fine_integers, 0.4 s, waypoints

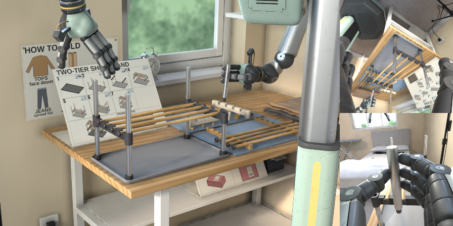R 214 -262 267, 53 84 11, 85 -53 1, 9, tips 0 -17 144, 23 10 146, 0 11 146, -23 11 146. L 460 361 405, -4 -26 -97, 99 -14 0, 126, tips 0 76 145, 23 -74 147, 0 -74 147, -23 -74 147. Base. Camera -114 1518 666, 28 -92 -29, -96 -29 1
21448,-26176,26680,-15082,-8375,-16838,937,0,-1651,14391,2303,1047,14619,0,1056,14635,-2303,1069,14642,46026,36128,40457,22354,19335,-3007,12610,0,7573,14487,2303,-7403,14656,0,-7403,14656,-2303,-7403,14656,0,0,0

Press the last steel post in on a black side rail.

20084,-17346,27398,-14111,-10449,-14206,0,0,1306,12783,2303,-478,13893,0,-617,13869,-2303,-627,13845,46058,36213,40422,22526,19219,-2952,12610,0,7573,14487,2303,-7403,14656,0,-7403,14656,-2303,-7403,14656,15,13,5
